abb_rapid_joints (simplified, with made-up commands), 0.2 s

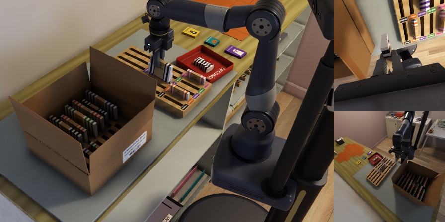R joints 2 16 78 0 88 12, 455 -15 288, -4 1 -100, -24 -97 0, 14. Torso joints 582. Base. Camera 66 1012 1121, 23 -68 -70, -93 -37 6
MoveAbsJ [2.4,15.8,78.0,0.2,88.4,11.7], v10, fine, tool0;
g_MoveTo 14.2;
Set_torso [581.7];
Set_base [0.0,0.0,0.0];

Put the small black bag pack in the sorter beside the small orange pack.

MoveAbsJ [6.2,15.4,86.4,-0.2,79.7,8.0], v300, fine, tool0;
g_MoveTo 10.2;
Set_base [-0.1,0.0,0.0];
